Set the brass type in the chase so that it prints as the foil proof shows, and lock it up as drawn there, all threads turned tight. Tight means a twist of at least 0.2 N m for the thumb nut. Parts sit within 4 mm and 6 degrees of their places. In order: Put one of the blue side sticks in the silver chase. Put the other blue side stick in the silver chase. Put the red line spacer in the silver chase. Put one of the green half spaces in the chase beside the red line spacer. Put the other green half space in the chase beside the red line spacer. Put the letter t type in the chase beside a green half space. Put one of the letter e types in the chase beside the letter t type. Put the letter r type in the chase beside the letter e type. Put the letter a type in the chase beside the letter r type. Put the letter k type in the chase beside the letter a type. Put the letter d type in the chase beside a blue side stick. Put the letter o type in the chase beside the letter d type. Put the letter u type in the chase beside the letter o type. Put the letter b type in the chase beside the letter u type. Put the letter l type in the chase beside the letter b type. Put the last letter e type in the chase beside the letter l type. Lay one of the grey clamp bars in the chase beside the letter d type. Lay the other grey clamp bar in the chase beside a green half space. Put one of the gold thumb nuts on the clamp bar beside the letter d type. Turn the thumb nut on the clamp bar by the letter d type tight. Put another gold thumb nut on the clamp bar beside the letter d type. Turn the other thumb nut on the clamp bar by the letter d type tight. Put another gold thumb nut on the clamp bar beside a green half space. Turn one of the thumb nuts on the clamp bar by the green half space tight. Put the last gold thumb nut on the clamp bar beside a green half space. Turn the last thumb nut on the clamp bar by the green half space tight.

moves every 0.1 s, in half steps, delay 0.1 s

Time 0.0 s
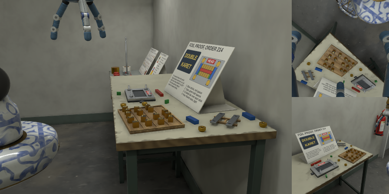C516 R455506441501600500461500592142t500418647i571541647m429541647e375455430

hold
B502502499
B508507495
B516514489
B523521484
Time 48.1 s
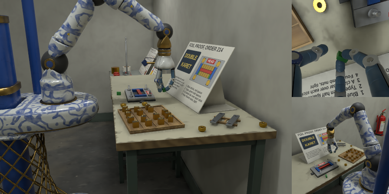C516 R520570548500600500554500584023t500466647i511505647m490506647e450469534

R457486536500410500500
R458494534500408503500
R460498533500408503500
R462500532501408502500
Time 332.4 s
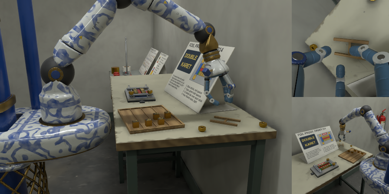C516 R576567478529593477452535581039t500473647i524513647m477514647e482478485

R610502463480458500500
R612506462483462501500
R596522467484468499500
R569544475489478499500
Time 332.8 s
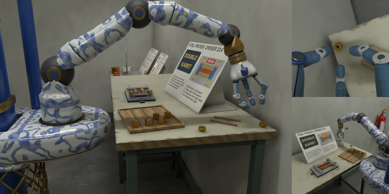C516 R598569469534590473432543559039t500473647i524513647m477514647e497497480

R541550488493486498500
R519542498496494498500
R505528504
hold
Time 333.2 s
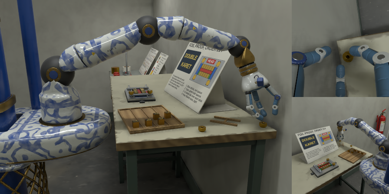C516 R603577467535589472428545553039t500473647i524513647m477514647e501505479

hold
hold
R500500500
R500504500
R501510502
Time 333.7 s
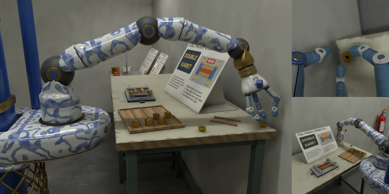C516 R603578468536589472429545553039t500473647i524513647m477514647e501506480

R505516504
R505524504502498499500
R502526503
R500520500
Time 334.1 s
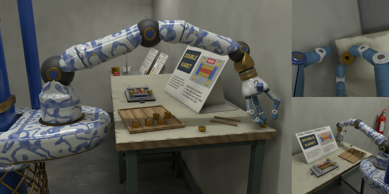C516 R604583468536589473428545553039t500473647i524513647m477514647e502508480

R500510500
hold
R500500500
hold
hold
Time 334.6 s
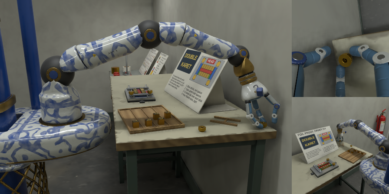C516 R604585468536589473428545553039t500473647i524513647m477514647e502509480

Rt500499500i494497500m506496500
Rm507495501
Rm508495500
Rm504498500
Ri496498499m504499498
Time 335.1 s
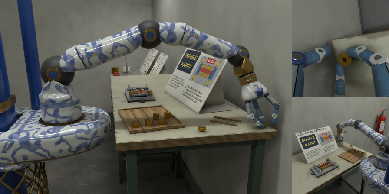C516 R604585468536589473428545553032t500472647i520511647m481509648e502509480

Ri494498498m503501497
Ri492497497m502503497
Ri490497497m502504498
Ri490498496m504503498
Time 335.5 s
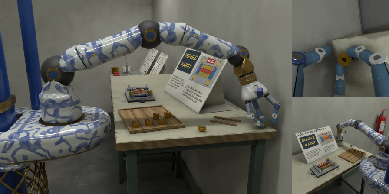C516 R604585468536589473428545553032t500472647i519510647m481510646e502509480

Ri491499496m506501498
hold
hold
R500480500i503503502m504495500
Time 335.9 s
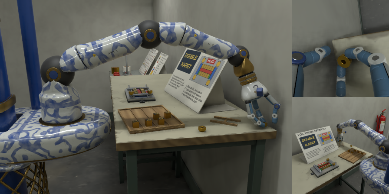C516 R604585468536589473428545553032t500472647i516508645m479514646e502509480

R497458500i505505503m506492500
R484430502i507506504m505491501
R465416507i504505502m506492500
R428434515i500502500m506496499
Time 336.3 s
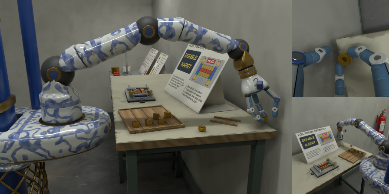C516 R603577468537589473428545553033t500472647i521513648m481508647e500504480

R395464520i497498498m501502499
R380486521i496496498m498505499
R420496514m496505500
Rm497504500
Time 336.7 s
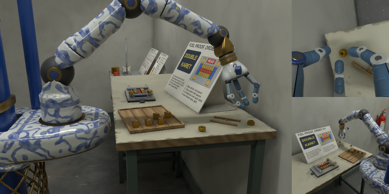C516 R582567473538589473429546553030t500472647i520512647m484508646e483479482

hold
hold
hold
R504506502499498496500t500502500i504502499m495503500
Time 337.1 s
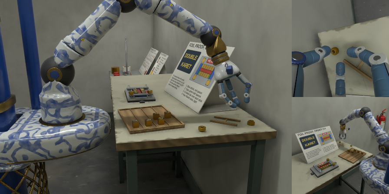C516 R580567473537589473428545553031t500472647i519511647m482510647e483479482

R511516504496494491500
R519524508491490482500
R523532510485486474500i502501500
R523536510482482466500
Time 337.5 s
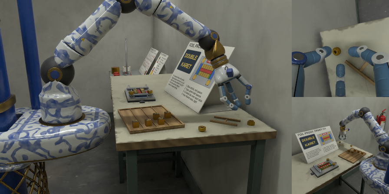C516 R583570474543586472430552549036t500474647i522513646m478513647e483479484

R521536511480482465500
R520534513482484471500
R519526511483488475500
R514516509488492481500
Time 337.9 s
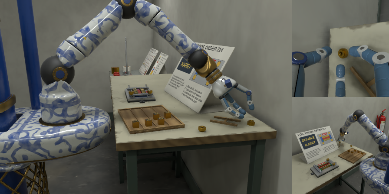C516 R588578476566568468439573531037t500474647i523513646m477513647e482489510

R512508509493494488500
R507504502
R504502502498500497500
R501500502
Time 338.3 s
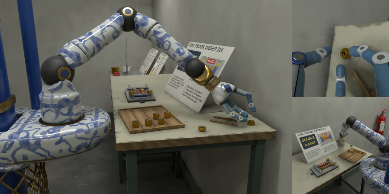C516 R591580477572562468443578526037t500474647i523513646m477513647e482496520

hold
hold
hold
R502500499
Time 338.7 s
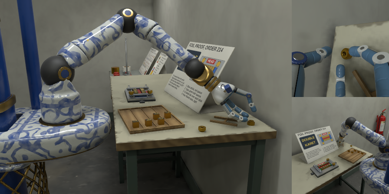C516 R591580477572561467444579525037t500474647i523513646m477513647e481496520

R503504498
R508508497
R508508497
R509506496
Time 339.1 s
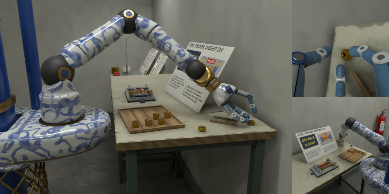C516 R592582477572561467444579525037t500474647i523513646m477513647e483498520

R508506497
R509506496
R508508497
R508506497
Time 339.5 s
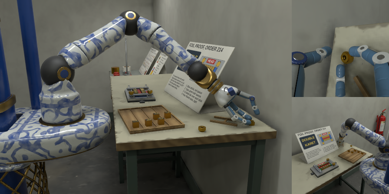C516 R594583476572562467444579525037t500474647i523513646m477513647e484499519

R506506498
R506506498
hold
hold
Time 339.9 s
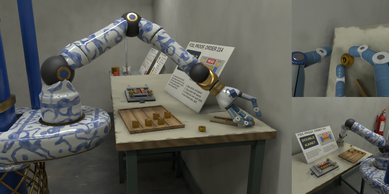C516 R595584476572561467444579525037t500474647i523513646m477513647e485500518

hold
Rt500511500i495497500m504497500
hold
hold
Rm503498500
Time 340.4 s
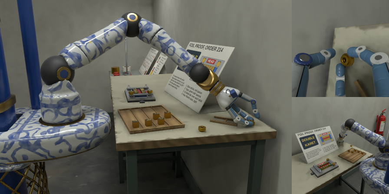C516 R595584475572561467444579525025t500484647i520511647m480511647e486500518

Ri497499500m505498499
Ri495498500m506498499
Ri494498499m508498498
Ri493498498
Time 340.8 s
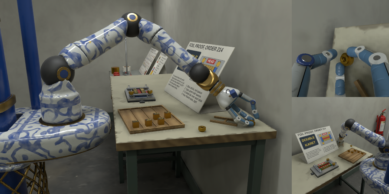C516 R595584476572561467444579525023t500485647i519510648m481510647e486500518

Ri492499497m508499497
Ri491499496m508499496
hold
hold
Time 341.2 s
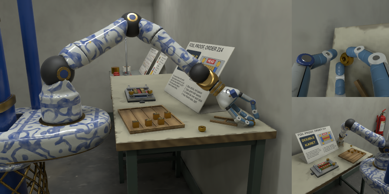C516 R595584475572561467444579525022t500485647i519510647m482510646e486500518

R494492499
R488484501501500502500
R477480503502500506500
R464480502506500511500
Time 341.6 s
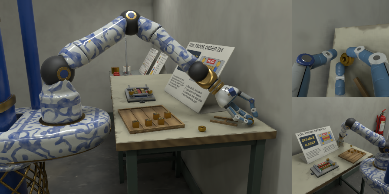C516 R592582476571563468443578526022t500485647i519510647m482510646e484496517

R457488503510500520500
R455492504512500526500
R458490504512500529500
R458492507514500532500
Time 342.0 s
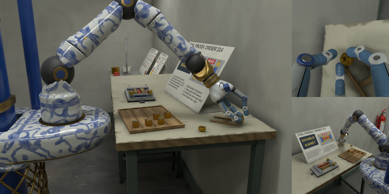C516 R583580476560575472432566531022t500485647i519510647m482510646e482481495

R460496508516500533500
R462498504516498533500
R462500504517498535500i502500501m497501502
R465500504517500535500i506501502m494501503
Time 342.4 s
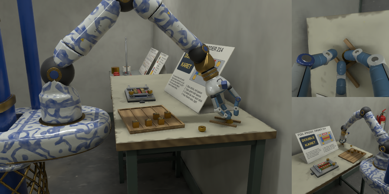C516 R574580478541589481419545537015t500485647i512509645m488509644e482478478

R465500504517500535500
R478500504513500523500
hold
hold
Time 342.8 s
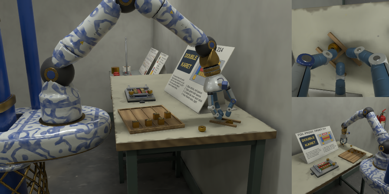C516 R569580478526596488413529540022t500485647i518511647m482510647e484479471

R504498499502506503500t500496500i498499500m501499500
R509498498506512505500t500491500i503502500m497502500
R513498497510522510500
R516498498514532515500
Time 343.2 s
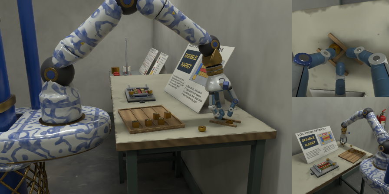C516 R571580478521597490416523548029t500478647i519511646m481511647e486482470

R518498497516538518500m498501500
R518498497516540521500i501500500
R516498495513534517500
R515498496509528516500
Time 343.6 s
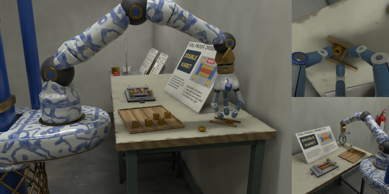C516 R574579478506600497430506571032t500476647i521512647m479512647e493491469

R510498497506520511500
R509500498503514508500
hold
hold
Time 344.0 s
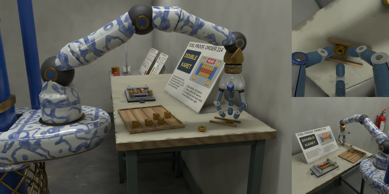C516 R576579477500600500438500579033t500476647i521512647m479512647e497497469

hold
R500502500
R500506500
R500510500
R500512500
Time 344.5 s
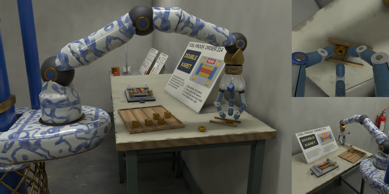C516 R576581477500600500438500578033t500476647i521512647m479512647e497497469

R499512498
R499512498
R500510500
R500508500
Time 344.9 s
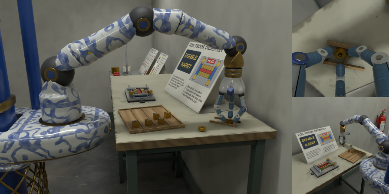C516 R575583477500600500438500578033t500476647i521512647m479512647e497498469

R500506500
hold
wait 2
Rt500511500i493496501m507496501
hold
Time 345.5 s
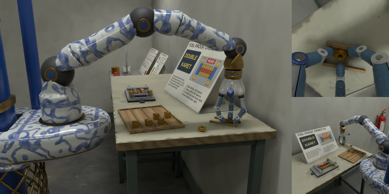C516 R575584477500600500438500578032t500476647i521512647m479512647e498498469

R500500500501502502500i492496500m508495500
Ri494497499
R500500500500500500500m503498499
Ri497498499m505497498
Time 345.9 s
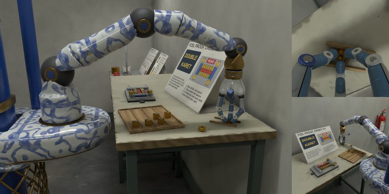C516 R576584477499600500439500579015t500486647i514508647m486508648e498499469

Rt500501499i495497498m507496496
Ri494496497m509495495
Rt500502498i492495496m510495494
Rt500503498i492495496m510495495
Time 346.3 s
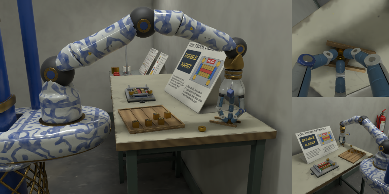C516 R575584477500600500438500579013t500485647i513507647m488507647e498499469

Rt500505498i491496496
hold
Rt500490500i506504499m494504499
Rt500491498i507503499
Rm494504499
